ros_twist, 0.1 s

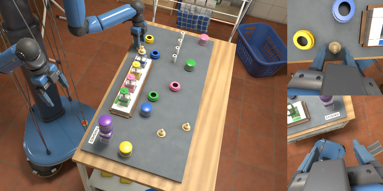R 375 -55 1082, 28 16 -95, 48 -88 0, 94. L 165 536 903, 13 5 -99, 36 -93 0, 48. Base. Camera 1055 -232 1950, -44 42 -80, 62 78 7

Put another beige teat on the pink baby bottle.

right_twist: {linear: {x: 0.000, y: 0.000, z: 0.000}, angular: {x: 0.00, y: 0.00, z: 0.00}}
right_gripper: {position: 0.094}
left_twist: {linear: {x: -0.001, y: 0.001, z: -0.074}, angular: {x: 0.00, y: 0.00, z: 0.00}}
left_gripper: {position: 0.048}
cmd_vel: {linear: {x: 0.000, y: 0.000}, angular: {z: 0.00}}
